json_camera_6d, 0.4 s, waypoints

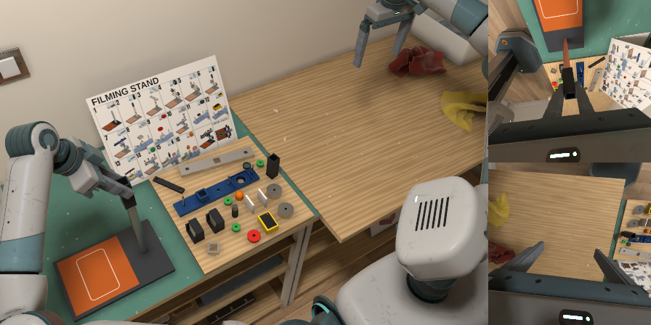R 384 -308 1283, -2 65 76, -90 33 -30, 128. L -273 57 1013, 41 36 84, -53 -66 54, 27. Camera 1123, 2 -64 -76
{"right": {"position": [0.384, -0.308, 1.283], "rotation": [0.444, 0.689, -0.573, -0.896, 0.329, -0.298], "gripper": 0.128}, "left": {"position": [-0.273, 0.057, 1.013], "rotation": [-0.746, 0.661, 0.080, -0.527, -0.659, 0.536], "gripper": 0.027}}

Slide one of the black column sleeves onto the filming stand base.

{"right": {"position": [0.385, -0.308, 1.283], "rotation": [0.445, 0.689, -0.572, -0.895, 0.331, -0.299], "gripper": 0.128}, "left": {"position": [-0.276, 0.156, 1.130], "rotation": [-0.746, 0.661, 0.079, -0.527, -0.659, 0.537], "gripper": 0.000}}
